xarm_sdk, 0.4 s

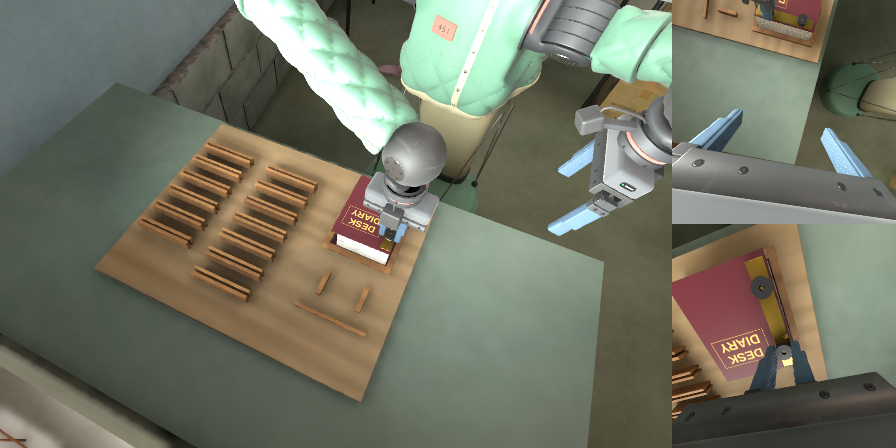R 723 149 926, 0 0 -100, -11 99 0, 20. L 605 357 1074, 5 -24 -97, -98 -19 0, 110. Base. Camera 1087 260 1530, -45 -29 -85, -57 82 2
right.set_servo_cartesian([722.8, 148.7, 925.8, -180.0, 0.1, -173.5])
right.set_gripper_position(157)
left.set_servo_cartesian([604.9, 356.5, 1074.0, -179.9, -14.0, -79.3])
left.set_gripper_position(850)
base.move(0.0, 0.0, 0.0)

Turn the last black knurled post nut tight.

right.set_servo_cartesian([722.8, 148.9, 927.2, -179.9, 0.1, -222.7])
right.set_gripper_position(0)
left.set_servo_cartesian([604.8, 356.5, 1074.3, -179.9, -14.1, -79.3])
